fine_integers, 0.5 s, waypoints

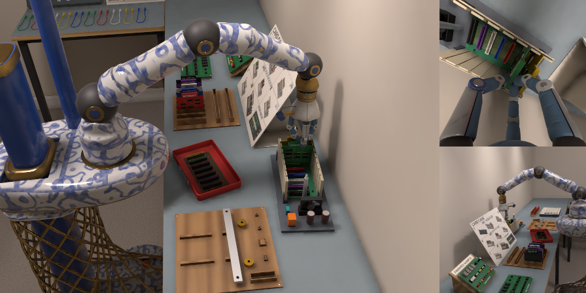R 646 32 117, -2 -8 -100, 10 99 -8, 6, tips 0 -14 146, 7 6 144, -7 6 144. Base. Camera 320 -1063 1003, 5 78 -63, 100 -9 -3
64595,3191,11744,-1578,-31208,1301,574,0,-1433,14643,698,590,14443,-687,604,14412,0,0,0

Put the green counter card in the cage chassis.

64525,3189,12684,-1576,-31202,1290,1334,0,-1812,14544,1090,744,14399,-1081,784,14392,2,1,0
